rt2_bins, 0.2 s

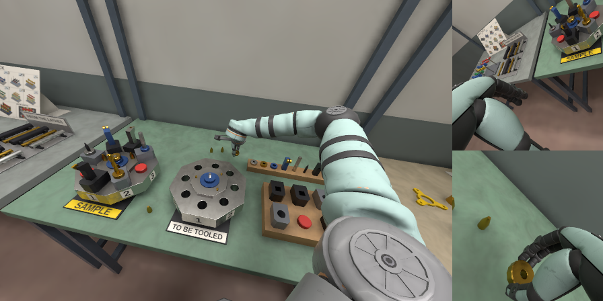R 561 -451 920, 0 -1 -100, 61 -79 1, 29, tips 13 19 104, 20 60 105, 6 62 105. L 270 329 1201, 0 0 -100, -100 0 0, 81, tips 13 10 103, 18 -89 104, 3 -90 105. Base. Head -36 31. Camera 141 -53 1368, 61 -50 -61, -58 -81 8

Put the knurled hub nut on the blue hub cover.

0 114 156 151 129 129 171 210 128 130 127 128 128 128 128 126 127 128 128 128 128 128 128 0 128 128 128 128 128 128 128 128 128 128 128 128 128 128
